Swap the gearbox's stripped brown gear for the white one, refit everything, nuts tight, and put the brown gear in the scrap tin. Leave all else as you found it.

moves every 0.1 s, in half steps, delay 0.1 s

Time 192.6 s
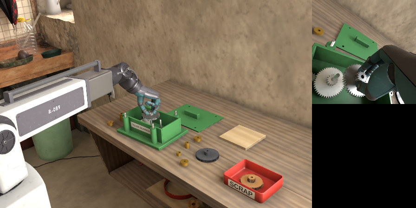C525 R479662578501600500590499544013t515535621i524564623m506562623r492529564l483531556e445609540

R501508498
R501508498
R500508500
R502508501
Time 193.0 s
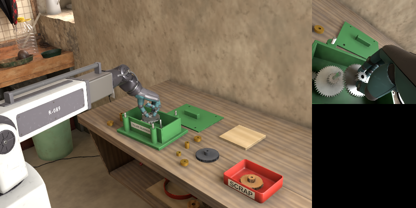C525 R479664578500600500590499544013t515535621i524564623m506562623r492529564l483531556e445611540

R503510500
R501510498
R501510498
R500508500
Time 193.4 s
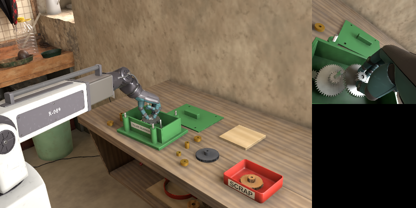C525 R479666578500600500590499544013t515535621i524564623m506562623r492529564l483531556e445613540

R501508498
R503508500
R503510500
R500510500
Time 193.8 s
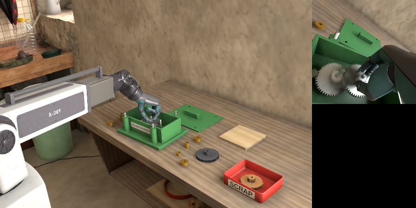C525 R479669578500600500590499544013t514535621i524564623m506562623r492529564l483531556e445615540

R500508500
R501508498
R501510498
R502510501t501520492
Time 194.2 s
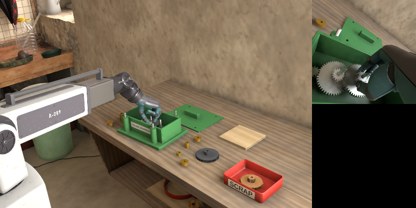C525 R479671578501600500590499544013t514535621i524564623m506562623r492529564l483531556e445617540

R502506501
R501502498
hold
hold
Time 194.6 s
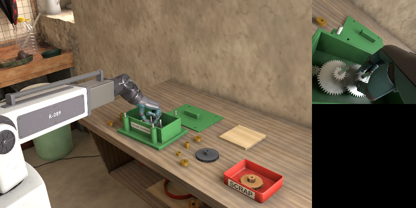C525 R479673578501600501590499544013t514535621i524563623m506562623r492529564l483531556e445618541

Rt502517493i499490497m500489496
R503502500t501507497i500496499m500496498r500500499
R502502501499500502500t500499500i500501500m500501500r500499500
Rr499500500
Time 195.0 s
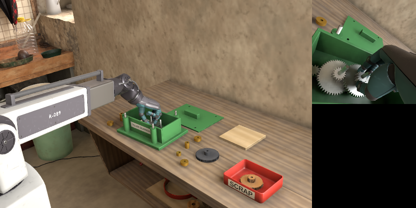C525 R479673578500600500590500544014t514534621i524564623m506562623r492529564l483531556e445618541

Rt500499500i499501500m500501500r500501500
R501498498t500499500i499501500m500501500r500501500
R501486498t500498500i500502500m500502500
R503468500t500493500i500506500m500506500r500500502l500500502
R502450501t500491500i500509500m500509500r499500507l500500505
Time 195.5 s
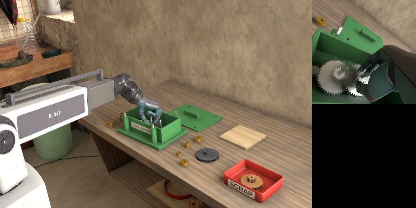C525 R479672578500600500590500544018t514532621i524566623m506565623r492529565l483531556e445617541

R505442497t501492500i500506500m500506500r499501506l500500507
R520450483i500502500r499501506l500501510
R538464464500498500500i500498500r500502505l500500505
R559484445r500501503
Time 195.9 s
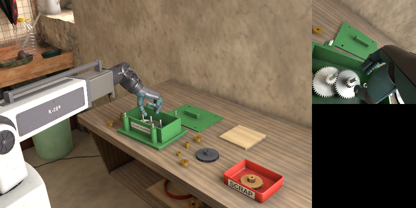C525 R481660577500600500590500544035t515524622i524574623m506572623r492530572l483531563e446608539

R577500431500498500500r500501503l500501502
R583512423500498500500l500501502
R583514423l500501502
R584514422500498500500r500500502l500501504
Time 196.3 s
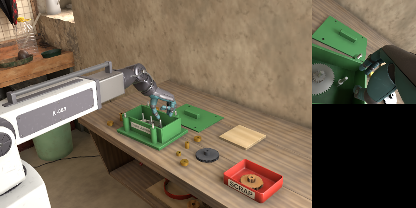C525 R496659563500600500589500545034t515523621i524572623m506572623r492531576l482532567e459607527

R583514423l500500502
R583514423500498497500l500500502
R584516422l500500502
R582522425498498499500
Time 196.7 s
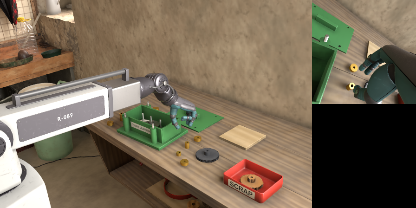C525 R514662546500600500588500547034t515523621i524572623m506572623r492532578l482532569e474609512

R576530428
R557546448500498500500
R534556469
R517546486
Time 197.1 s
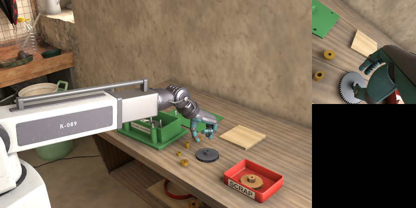C525 R530669531500600501587500548034t515523621i524572623m506572623r492532579l482532570e487615500

R505526497
R500512500
hold
hold
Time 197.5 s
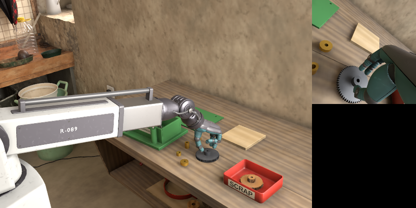C525 R532676529500600500587500549034t515523621i524572623m506572623r492532579l482532570e489621498

hold
R499518502t500503500i500497500m500496500
R498534499t500506500i500494500m500493500
R498524499t500509501i500491500m500490500
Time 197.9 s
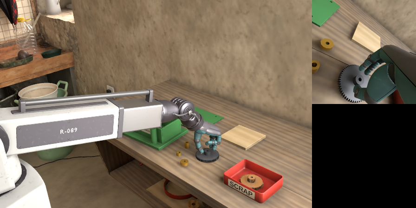C525 R532678529500600500587500548033t515523621i524571623m506572623r492532579l482532570e489623498

Rt500510500i500489499m500489500
Rt500510500i500495500m500495500
R502504501t500504500i499500500m500500499
Rt500505498i499499500m500496498
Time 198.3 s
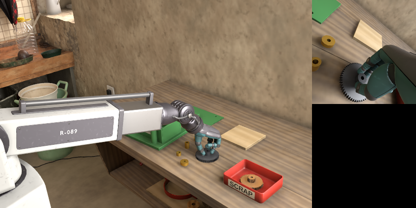C525 R531681529500600500587500548016t515532623i524563623m506564624r492532579l482532570e489625498

R502504501500498500500t501512495i499493498m500490496r500499496l501500497
Rt502520491i498487497m499485494l501499496
Rt503522490r500499496l502499496
Rr500499496l502499496
Rr500499496l501499496
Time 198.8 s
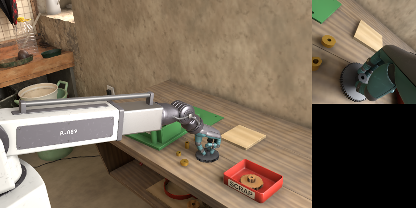C525 R531681529500600500587500549013t515533621i523561623m506562623r492531575l483531567e489625498

Rr500499496l501499496
Rt502522491r500499496l501499496
Rr500499496l501500496
hold
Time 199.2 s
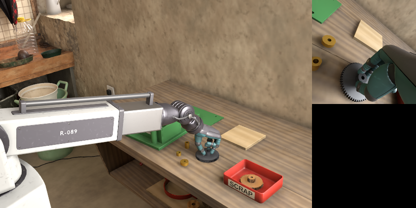C525 R531681529500600500587500549013t515533621i523561623m505561623r492529571l484530561e489625498

R500500500r500499496
R500488500r500499496l500500498
R497472503
R483452520m500488495r500500496l500501499
R462434539
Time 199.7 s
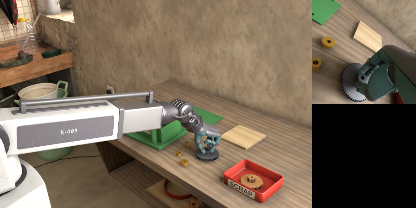C525 R531678529500600500587500549013t515533621i523561623m505561623r492528567l484530557e489623498

R442436556500502500500
R431444570500504500500
R425450576
R423454576499502502500
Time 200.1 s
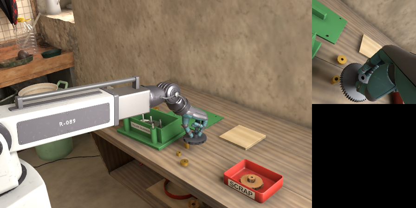C525 R519666540500600500588500548013t515533621i523561623m505561623r492528565l483531557e478612507

R423454576
R423454576502502501500
R424460577
R429474571500502500500
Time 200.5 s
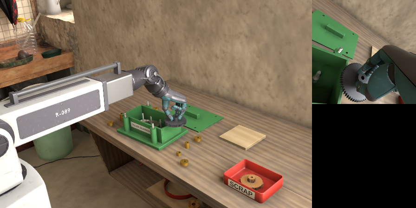C525 R502656557500600500589500546013t515533621i523561623m505561623r492528565l483531557e463604522

R446502554
R467530533
R487532515502500501500
R497522503
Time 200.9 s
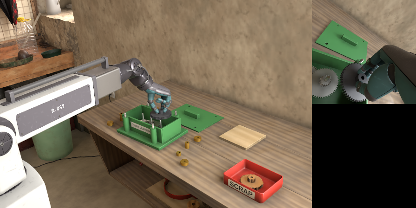C525 R490656569501600499589500545013t515533621i523561623m505561623r492528565l483531557e453604532

hold
Rt501522491r500501498
hold
hold
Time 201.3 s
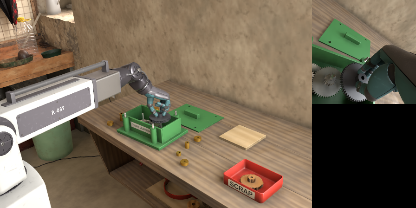C525 R489659569500600500589500545013t515533621i523561623m505561623r492529565l483531557e453607532

R500500500500502500500
R500502500501504496500
R502502501
R502504501
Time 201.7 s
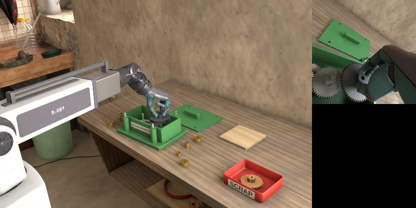C525 R489660570502600500590498544013t514533621i523560622m505561623r492529564l483531556e452608533

R501506498
R501506498
R501504498
R501506498
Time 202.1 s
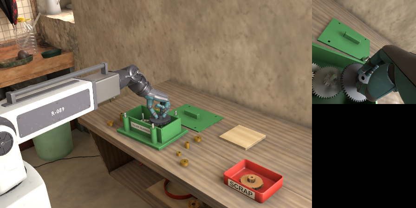C525 R489661570502600501590498544013t513533621i523560622m505561623r492529564l483531556e452609533

R503508500
R503508500
R501508498
R500508500
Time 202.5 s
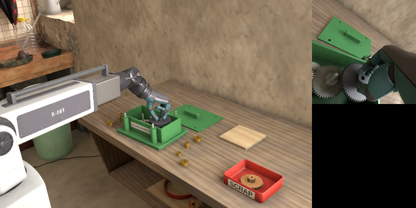C525 R489664570502600501590498544013t513533621i523560622m505561623r492529564l483531556e452611533

R500508500
R501508498
R501510498
R501510498
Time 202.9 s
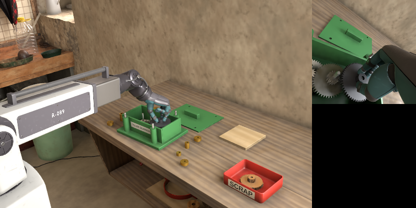C525 R489666570502600501590498544013t513533621i523560622m505561623r492529564l483531556e452613533

R501508498
R501508498
R501508498
R500508500
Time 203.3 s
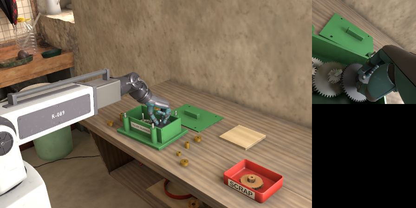C525 R489669570502600500590498544013t513533621i523560622m505561623r492529564l483531556e452615533

Rt504522491i499490497
R501500498
hold
hold
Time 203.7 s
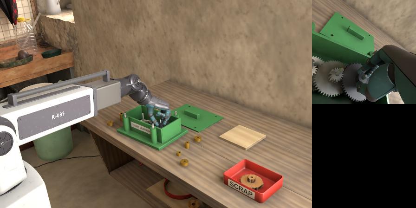C525 R489670570502600501590498544013t514533621i524560622m505561623r492529564l483531556e452616533

R503498500499500502500t502517493i498491498m500490496
R503500500499500504500t501507498i499497499m500496499r500500499
Rt500499500i499500500m500501500r500501500l500500499
Ri500501500r499500500l500500499
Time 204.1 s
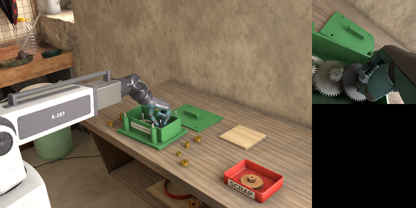C525 R489670570501600500590499544013t514533621i524561623m505562623r492529564l483531556e453616533

Ri500501500m500501500r499500500l500500501
R502498501t500500499i500501500m500501500r500499500l500500501
R502480501t500498500i500503500m500503500
R502456501t500493500i500508500m500507500r500500503l500500503
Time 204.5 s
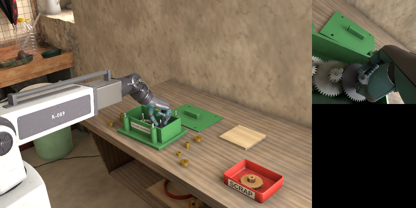C525 R489669570500600500590500544018t514531622i524563623m505564623r492529565l483531556e453616533

R501440498t501491500i500510500m501509499r500501505l500500504
R501438498t501493500i500507500m501507499r499501505l500500507
R503460500t501497500m501503500l500501509
R502486501r499501507l500501509
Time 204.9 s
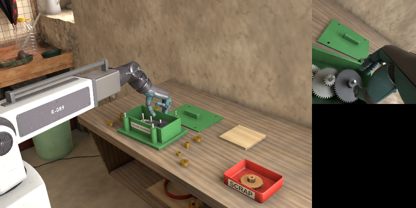C525 R489657570500600500590499544035t515523622i524572623m506572623r492530570l483531561e453606533

Rr500501507
Rr500501504
Rr500501502
Rt500497501i499505500m500497499
Rt499487502i497515500m499486493
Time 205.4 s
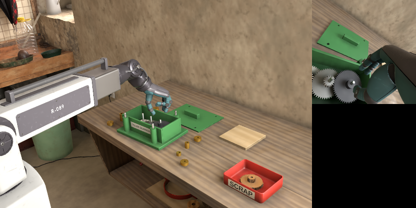C525 R489656570500600500590500544035t515523622i524572623m506572623r492531578l482532569e453605533

Rt500476502i496525498m499477482
Rt500472500i495526496m500469468l500500501
Rt500479498i494518495m500479476l500501502
Rt500488498i498509497m500490485
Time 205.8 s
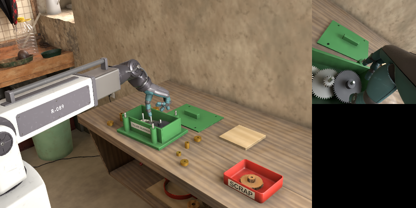C525 R489656570500600500590500544055t515502624i520595622m505549607r491531578l482532569e453605533

Ri497503499m501496492
Rm501497494
R502500501t500501500i498498501
R492500509t500506500i499495502m500499498
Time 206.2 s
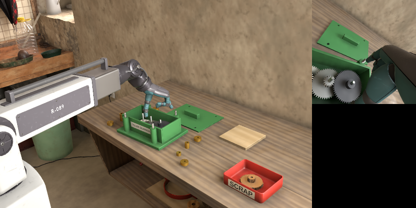C525 R489656570500600500590500544066t515490622i517604619m506538590r491532579l482533570e453605533

R480500520t500509500i499492502
R469500531500498500500t500511500i500491503
R460500542t500511500i500490503
R453500547t500511500i500492502
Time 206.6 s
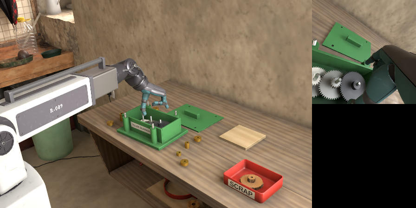C525 R485656574501600500590500544053t515498622i515596621m506536587r491532579l482533570e449605536

R449500551499498502500t500511500i500492502
R449500551t500509500i500491501
R448500553502498501500t500507500i500490501
R448500553502498501500t500505500i500489500
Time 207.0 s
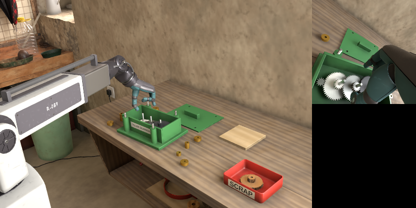C525 R475656583500600499589500545037t515510622i515587623m506536587r491532579l482533570e441604546

R449500551t500504500i500496500
R449498551500498500500t500504500
R447498550500496500500t500505500i499498500
R447502550t500498500i500495500
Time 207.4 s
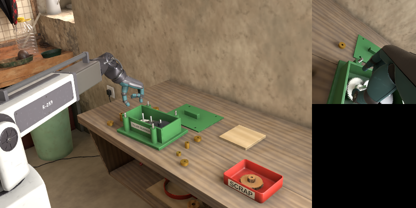C525 R462656596500600500589500546025t515517622i515577623m506536587r491532579l482533570e431604556

R449504551502498501500t501505499i501487499m500499497r500499496l501499498
R453512549t500498500i500499500m501500500r500500499l500500501
R458522543t500503500m500500501l500500501
R470536529500498500500i499505500m500501501
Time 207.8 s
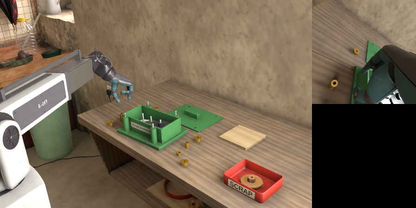C525 R451657606500600500588500548019t515519622i516570623m506536586r491531577l482532569e422606566

R482548519
R492560509
R499564502
R501542498
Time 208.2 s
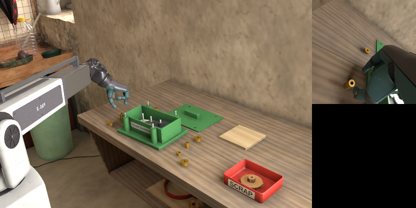C525 R445668612501600500588500548020t515521622i515574623m506537587r491532578l482532570e418615571

R503514500
hold
hold
R501518498t500503500
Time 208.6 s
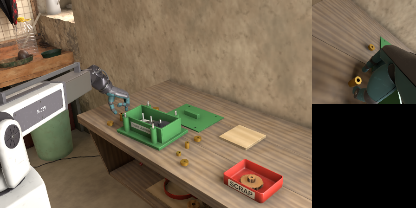C525 R445674612501600500588499548020t515521622i515574623m506537587r491532578l482532570e418619571

R501534498t500506500i500497500
R503526500t500509500i500493500
Rt500511500i501490500
Rt500512499i501490499
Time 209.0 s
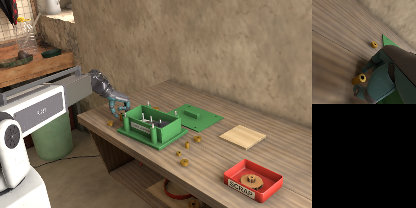C525 R445678612501600500588500548013t515526622i515571623m506537587r491532578l482532570e418623571

R501498498500498500500t500504500i501490499
Rt500504500i500498500
Rt500502499i499501500
Rt501510496i500497499m500498497r500499497l501500498
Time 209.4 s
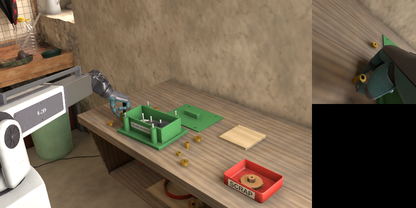C525 R445678612501600500587499549002t515533623i516562622m506537587r491532578l482532570e418623571

Rt502514494i502489497m500498496r500499496l502499496
Ri502487497m500498496
Ri502486497m500498496r500499496l502499496
R503498500t501510496m500498496r500499496l501499496
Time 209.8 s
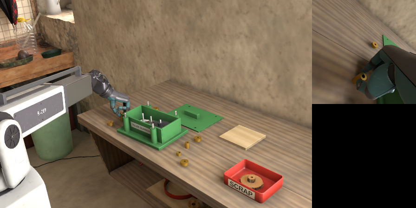C525 R445678612501600500587499549000t516537621i516563622m506535583r492531575l483531567e418623571

R503486500m500499496r500499496l501499496
R501470498t501512495i502489497m500499496r500499496l501499496
R508446494m501499496r500499496l501500496
R519426484502502501500m501499496r500499496
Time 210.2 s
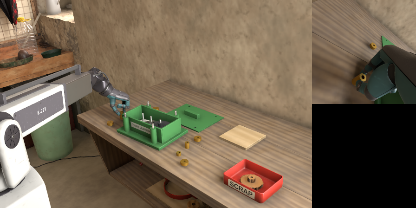C525 R445675612501600500587500549000t515535621i516561622m506533578r492530571l484530562e418621571

R537422466m500499496r500499496
R554430449500502500500t501512496m500499496r500499496l500501498
R564444439499504502500
R571458434i501488497m500500497r500500496
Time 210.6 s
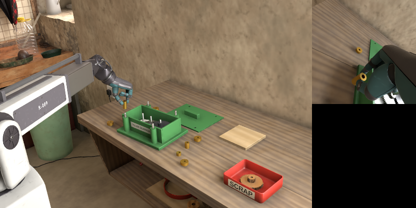C525 R452659605500600501588500548000t515536621i516562622m507532574r492529568l484530559e424607564

R571468434498502499500
R567474439500504497500
R550492456
R532506472
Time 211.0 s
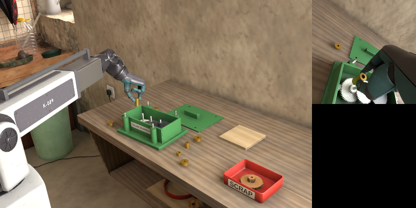C525 R467652591500600500589500546000t515536621i516563622m507532571r492529565l483531557e435600551

R517508486
hold
hold
hold
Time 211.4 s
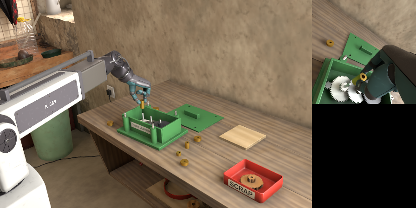C525 R471653587500600500589500545000t515536621i516563622m507532571r492529565l483531557e439601548

R500502500
R498506499501500498500
R500510497503500497500
R501510498503500497500
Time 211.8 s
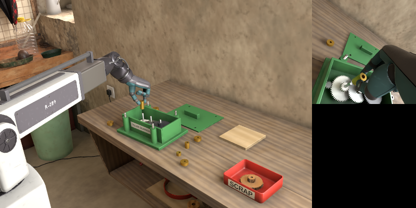C525 R471654587501600501589498545000t515536621i516563622m507532571r492529565l483531557e438602548

R500510500503500497500
R498510499503500497500
R498510499503500497500
R498512499503500497500
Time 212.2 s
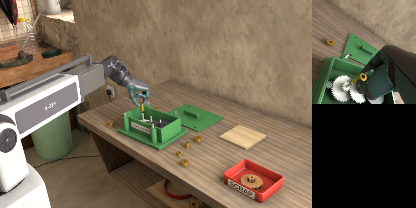C525 R471656587504600502589496545000t515536621i516563622m507532571r492529565l483531557e437605547

R498512499501500496500t502511496m500500499r500500497
R501510498
R503508500
R503506500
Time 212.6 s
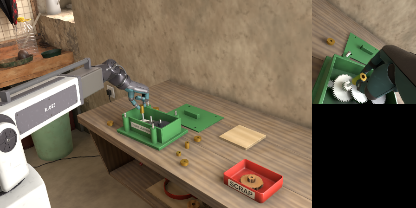C525 R470658587506600503589493545000t515536621i516562622m507532570r492528564l483531557e435608546

R501506498
R501508498
R503512500
R502512501
